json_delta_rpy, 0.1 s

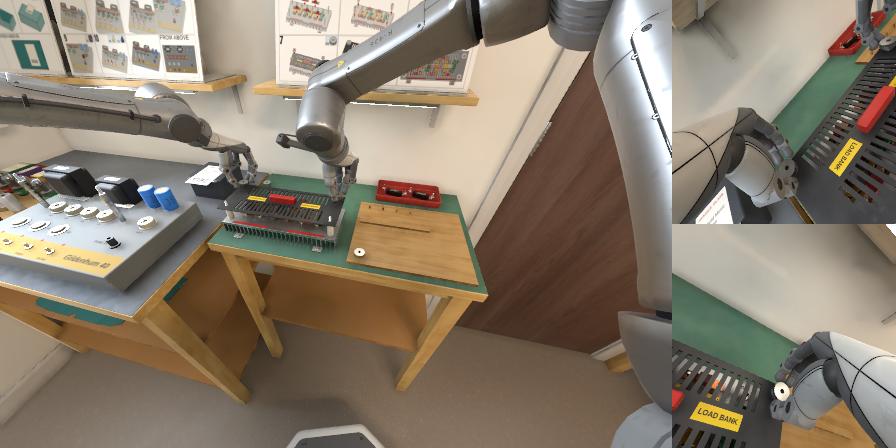R 632 -51 100, -1 0 -100, 88 -48 0, 26, tips 16 32 134, 26 73 135, 7 75 135, -11 47 60. L 718 211 100, -1 0 -100, -79 61 1, 26, tips 15 -31 134, 26 -73 135, 7 -72 135, -11 -47 60. Base. Head -5 41. Camera 140 -5 421, 75 -6 -65, -8 -100 0

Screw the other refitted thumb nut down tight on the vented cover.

{"right": {"position": {"x": 0.6, "y": -0.2, "z": -0.1}, "rotation": {"roll": 0.1, "pitch": -0.4, "yaw": 10.0}, "grip": 0.27, "thumb": {"thumb_x": -0.1, "thumb_y": -1.3, "thumb_z": 0.0}, "middle": {"middle_x": 0.0, "middle_y": -1.4, "middle_z": 0.1}, "ring": {"ring_x": 0.0, "ring_y": -1.0, "ring_z": 3.0}}, "left": {"position": {"x": -1.0, "y": -0.7, "z": -0.2}, "rotation": {"roll": -0.1, "pitch": 0.0, "yaw": 7.8}, "grip": 0.26, "ring": {"ring_x": 0.0, "ring_y": 1.3, "ring_z": 2.2}}}
